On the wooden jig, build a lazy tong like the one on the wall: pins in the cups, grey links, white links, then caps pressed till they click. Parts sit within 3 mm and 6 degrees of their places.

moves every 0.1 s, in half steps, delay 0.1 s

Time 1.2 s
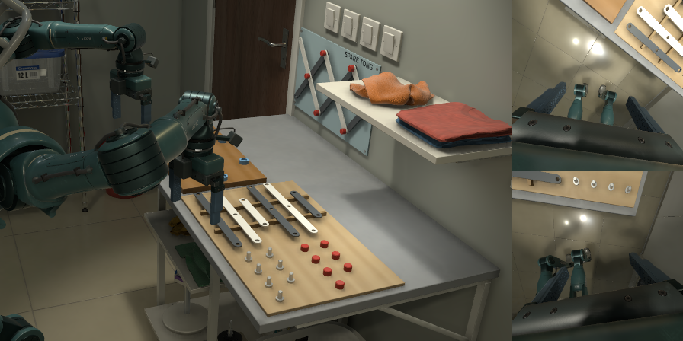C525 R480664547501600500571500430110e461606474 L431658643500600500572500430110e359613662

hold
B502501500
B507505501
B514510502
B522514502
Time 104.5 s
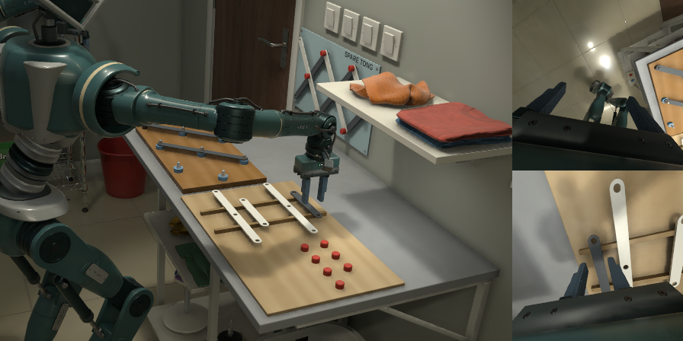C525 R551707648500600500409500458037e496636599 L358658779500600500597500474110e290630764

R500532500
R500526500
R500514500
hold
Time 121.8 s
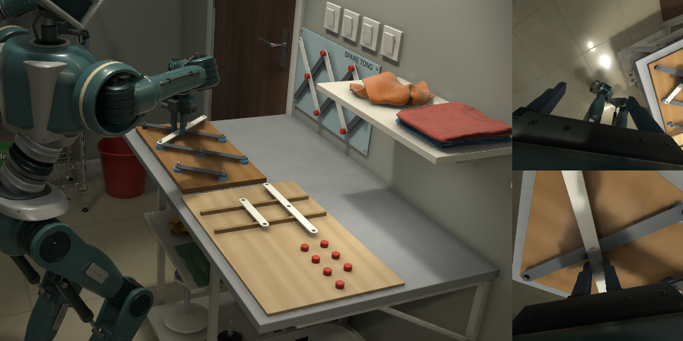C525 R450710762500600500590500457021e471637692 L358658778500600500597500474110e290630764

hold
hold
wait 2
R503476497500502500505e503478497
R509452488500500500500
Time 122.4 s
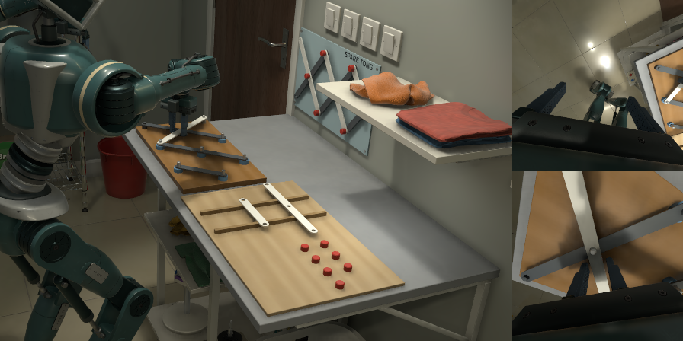C525 R450710762500600501590500457032e472636692 L358658778500600500597500474110e290630764

R528454462500494500500
R549472434498488500500
R561488420498484500500
R560496416500482502500e563484421
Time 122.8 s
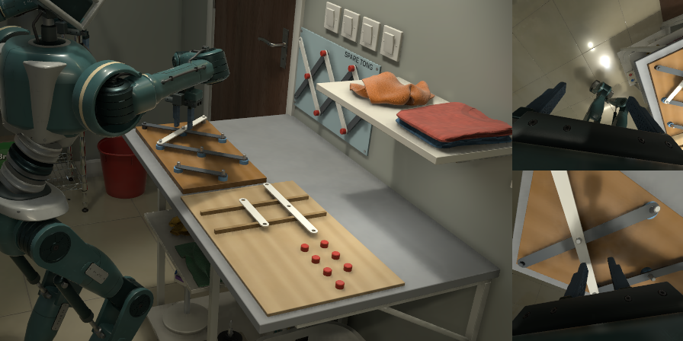C525 R456701754501600501592499460037e480629684 L358658779500600500597500474110e290630764

R559500418500482502500e555484419
R559500418498482500500e547488419
R561500418498482500500
R559500418500480502500
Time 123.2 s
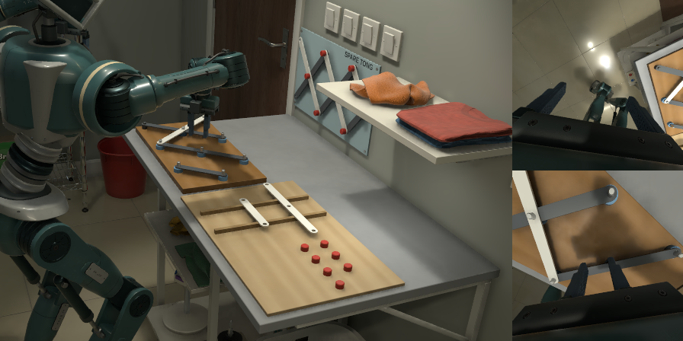C525 R470701735501600501596500474037e492626666 L358658778500600500597500474110e290630764

R561500418500480500500
R559500418498482500500e523498413
R559500420498482500500e517498414
R559502420500482500500e512502410
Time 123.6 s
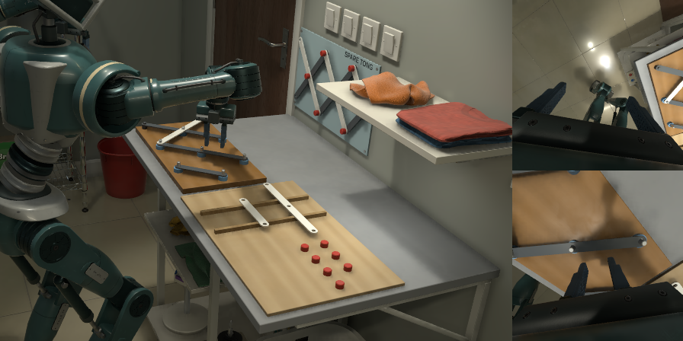C525 R483701717500600501599500488037e500627646 L358658778500600500597500474110e290630764

R561502420500482500500
R561500418498482500500
R561500418498482500500
R561500418498482500500
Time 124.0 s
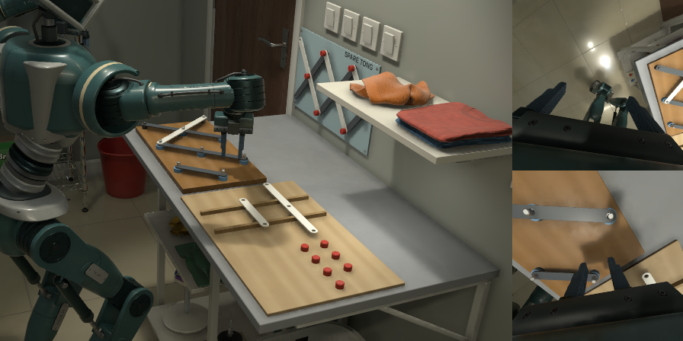C525 R497701699500600501600500502037e502628626 L358658778500600500597500474110e290630764

R559500420500482500500
R559500420500480500500e483510428
R561500420500480500500e480510431
R561500420498482500500e478516437
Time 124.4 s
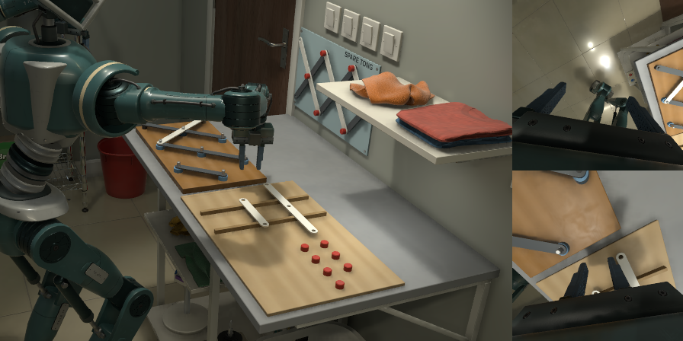C525 R511701681500600500599500517037e499632607 L358658778500600500597500474110e290630764

R561502418498482500500e477518443
R560500422500482498500e477514451
R561498420500482498500
R559500420500482500500
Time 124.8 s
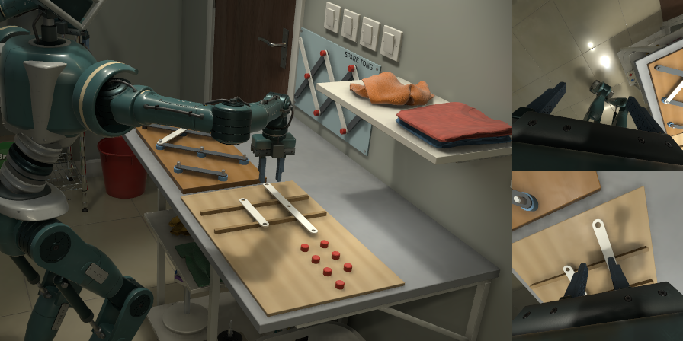C525 R525701662500600500595500531037e494635594 L358658778500600500597500474110e290630764

R558508422498484500500
R552516430498490500500
R536524455
R515528479500498498500
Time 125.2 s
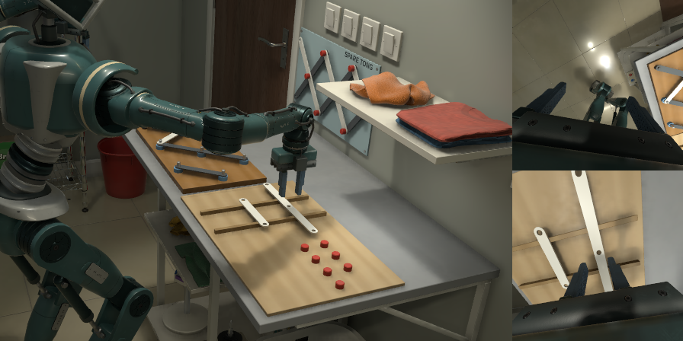C525 R537703645500600500591500541037e490638588 L358658778500600500597500474110e290630764

R505518495
hold
hold
hold
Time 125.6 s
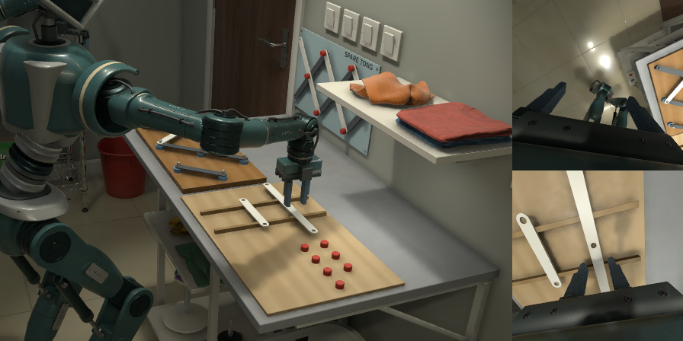C525 R539707642501600500591499542037e490638587 L358658778500600500597500474110e290630764

hold
R500516500
R500530500
R500532498
R500526498
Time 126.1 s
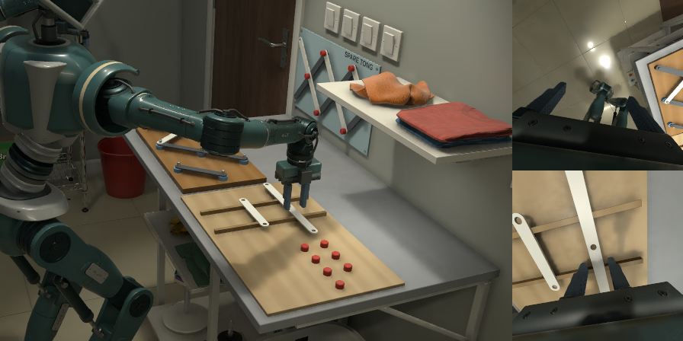C525 R539710643501600500591499542037e490639588 L358658778500600500597500474110e290630764

R500516500
hold
hold
hold
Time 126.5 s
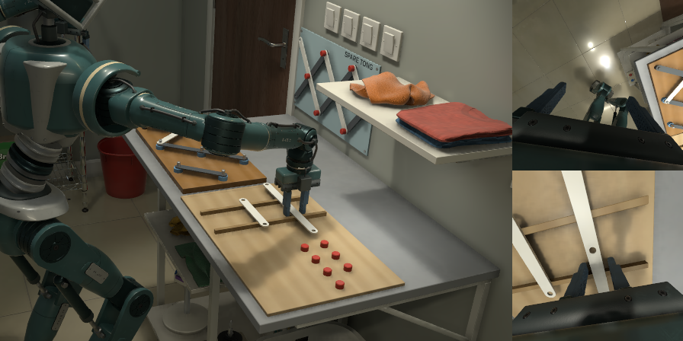C525 R540714642501600500591499542037e491639588 L358658778500600500597500474110e290630764

R500500500500500500463
hold
hold
hold
hold
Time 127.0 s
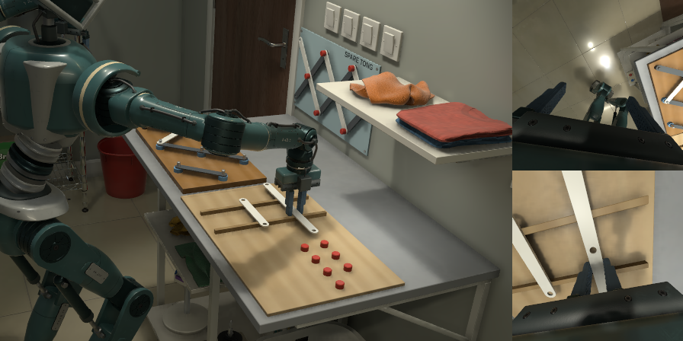C525 R540714642501600500591499542021e491639588 L358658778500600500597500474110e290630764

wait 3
R498472501
R492446508500502500500
R472444532500512500500
R451456558500522502500
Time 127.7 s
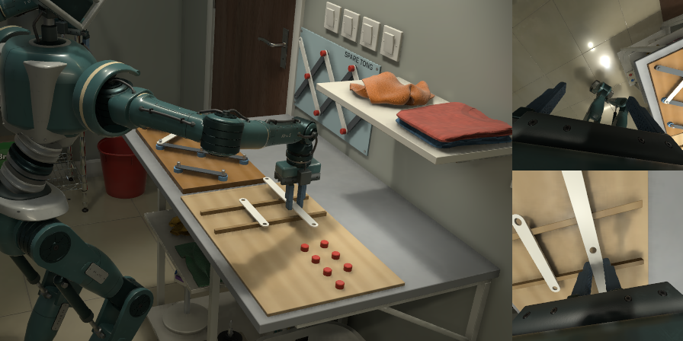C525 R539708643501600500591499541021e490639587 L358658778500600500597500474110e290630764

R437474571500524502500
R432490576500524500500e516486529
R430498577500526500500e520484538
R430500577501526502500e522482545
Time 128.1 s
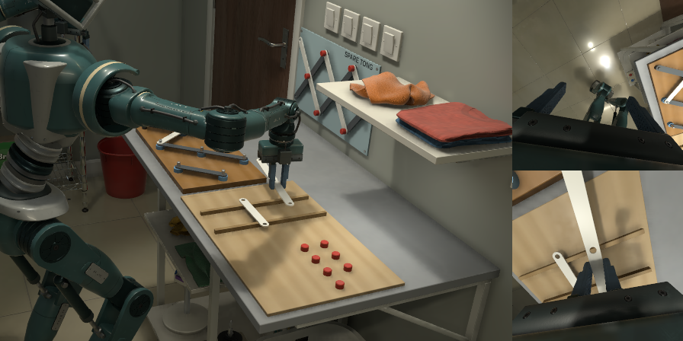C525 R526702658501600500597499525021e492637591 L358658778500600500597500474110e290630764

R429500579501526502500
R431498578500526500500
R431500578500526500500
R431500578501526502500
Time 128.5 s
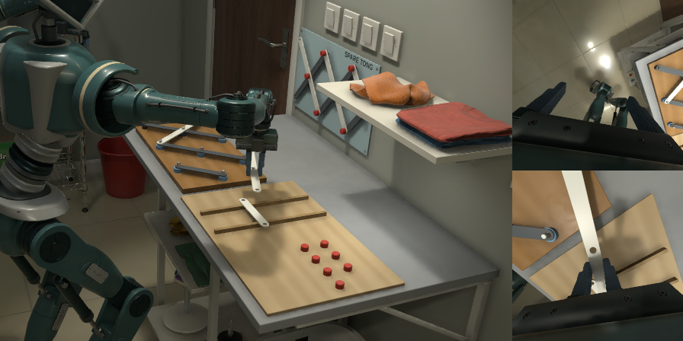C525 R510701675501600500600499505021e497633603 L358658778500600500597500474110e290630764

R431500578501526502500e518482579
R430500577500528500500e514478586
R432500576500526498500e509484589
R431500578502526500500e503486587
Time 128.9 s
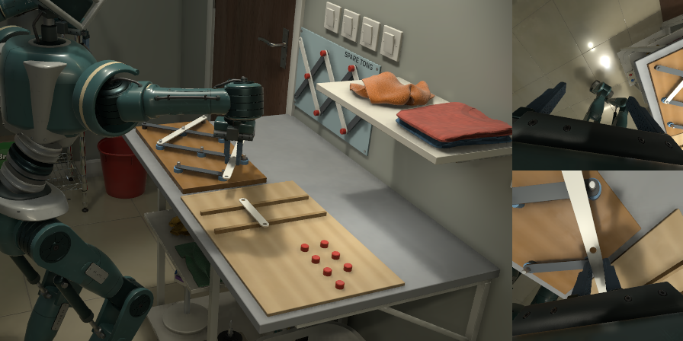C525 R494702693501600500599499485021e501629620 L358658778500600500597500474110e290630764

R433500578502526500500
R433498578500526500500
R434500576500522500500
R438506569502518500500
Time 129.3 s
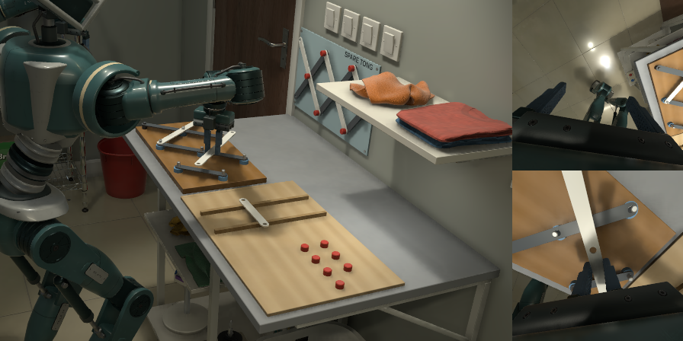C525 R479702710501600500594499466021e501626641 L358658779500600500597500474110e290630765

R455512551502512500500e482498564
R475516527e489502536
R491510512
hold
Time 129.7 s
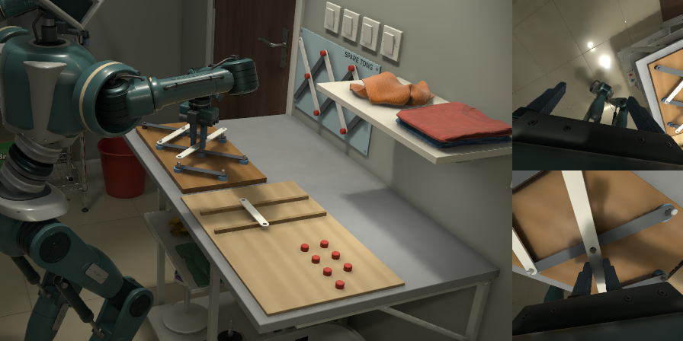C525 R468704722501600500590499457021e497627656 L358658779500600500597500474110e290630765

hold
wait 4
R500502500
R500508498
R500510498
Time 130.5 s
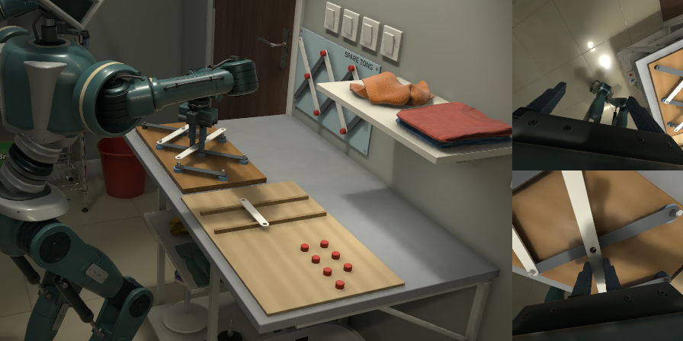C525 R468705722501600501590500457021e497627656 L358658778500600500597500474110e290630764

R500506500
R500504500
R500506500
R500506500
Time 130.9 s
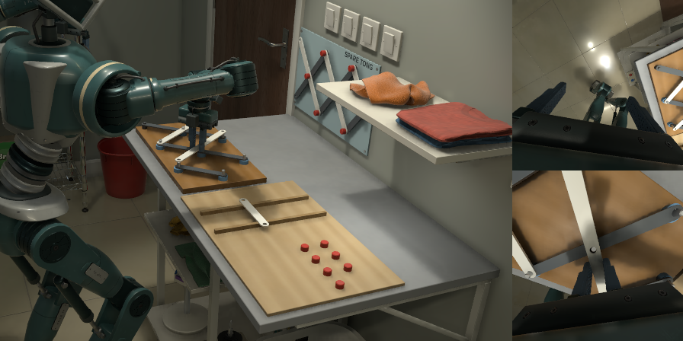C525 R468706722501600500590500457021e497628656 L358658779500600500597500474110e290630764

R500506500
R500508500
R500510500
R500510500
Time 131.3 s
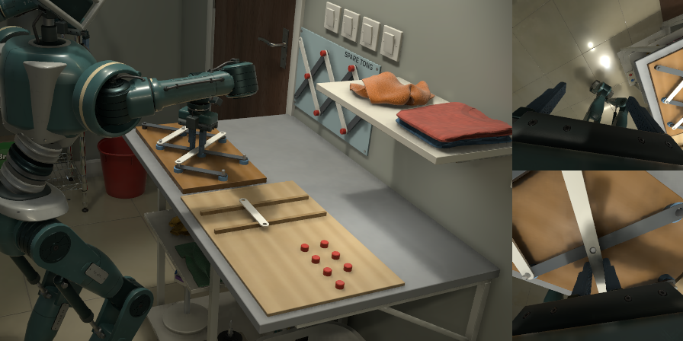C525 R468708722501600500590500457021e497629656 L358658778500600500597500474110e290630764

R500510500
R500508500
hold
hold
